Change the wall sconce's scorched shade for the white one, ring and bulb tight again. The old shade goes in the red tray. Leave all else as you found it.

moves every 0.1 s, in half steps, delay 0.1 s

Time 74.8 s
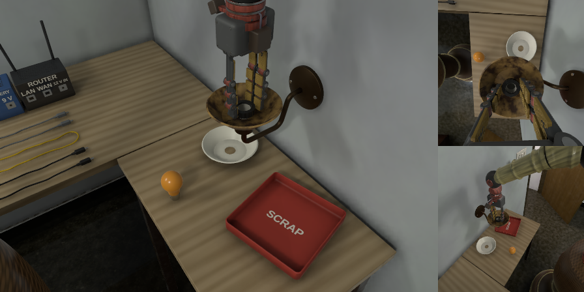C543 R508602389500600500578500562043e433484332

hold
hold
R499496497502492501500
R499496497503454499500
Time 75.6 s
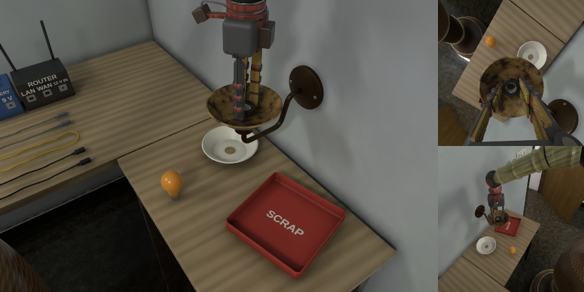C543 R508602389499600499525501597042e434484332

R499494497503394499500
R499494497504394500500
R498494499504394500500
R498494499504392502500
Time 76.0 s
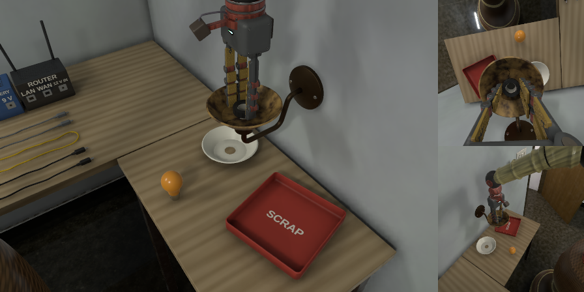C543 R508602389500600499448501585042e433484332

R498494499504392502500
R498494499504394502500
R498494499504394502500
R498492499504392502500
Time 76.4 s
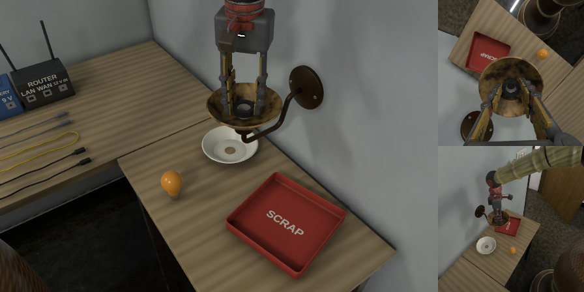C543 R508602389501600500402501521042e433483332

R496492498501392503500
R496492498501394503500
R496492498502394501500
R496492498502394501500
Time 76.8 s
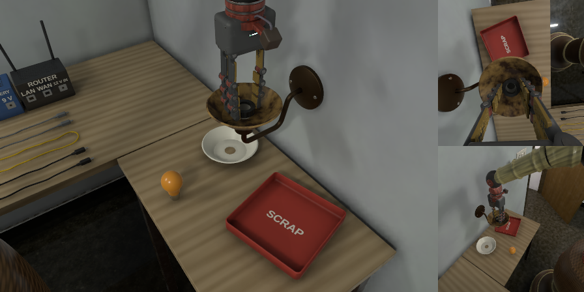C543 R508602389501600500423500436042e433483332

R496492498502394501500
R496492498502392501500
R496492498502392501500
R496492498502394501500
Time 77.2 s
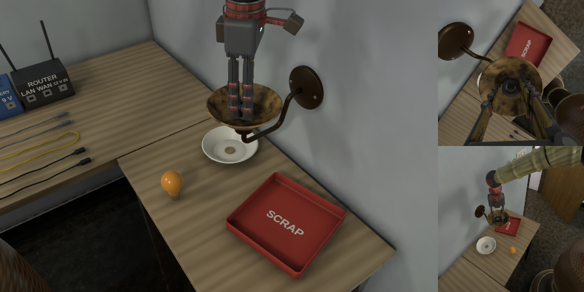C543 R508602389500600500484500401042e433483332

R496492498502402501500
R497492497502438501500
R497496497502478501500
hold
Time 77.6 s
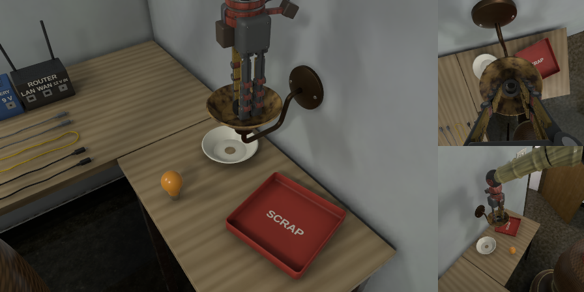C543 R508601389500600500540500408042e433483332

hold
hold
Re505524504
R497496497
R497496497500500500500
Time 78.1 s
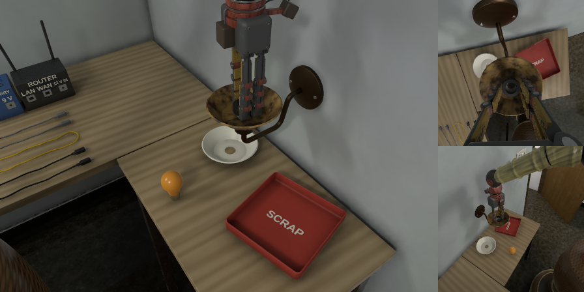C543 R508601389500600500540500408042e433484331

R495482496
R494458493500502500500
R477448477500510500500
R452456449500524500500
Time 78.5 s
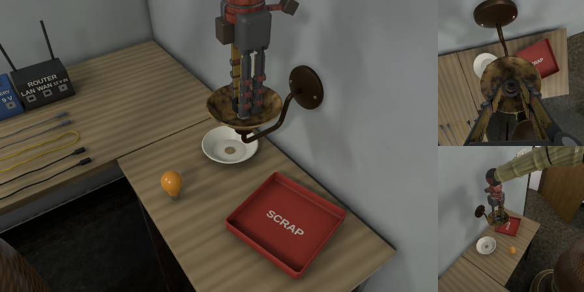C543 R508598389500600500540500408042e431482330

R436472431500534500500
R432484430499536502500
R440504437498538504500
R452526449497538501500
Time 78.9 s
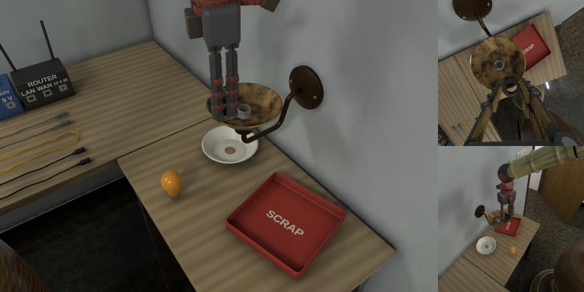C543 R495591377500600501519501402042e420473320

R463548458497538501500
R472566468499538502500
R479580478500538500500
R484592482498538499500
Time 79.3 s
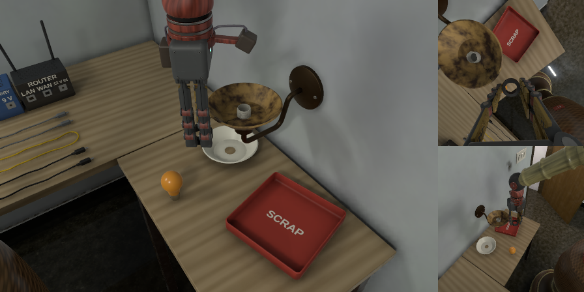C543 R487601368499600500489500401042e416473317

R488596486500538500500
R489598489501538498500
R490598487501538498500
R488598486501538498500
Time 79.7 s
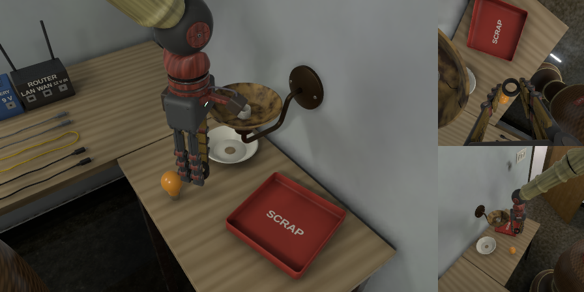C543 R485623365499600500461500408042e423480321

R488598488501538498500
R489598489500538500500
R491590490500534500500
R493576491501526498500
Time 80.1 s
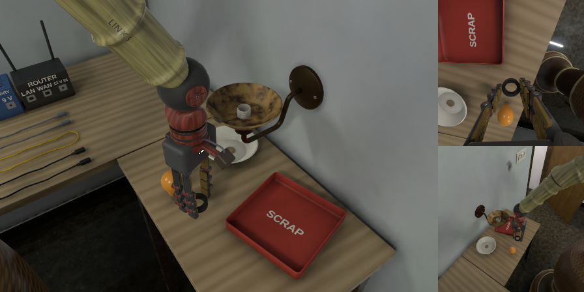C543 R482646363499600500436500423042e432491327

R494554493501518498500
R497532497
R499516497
hold
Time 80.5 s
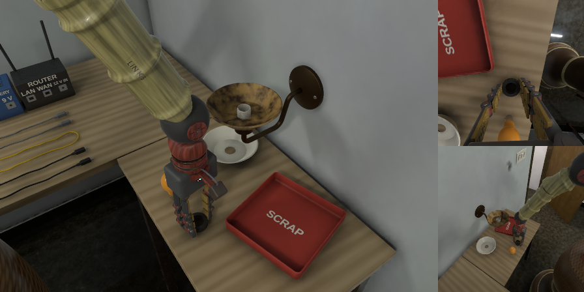C543 R481660362499600500426500433042e437499331

hold
R499496497
hold
hold
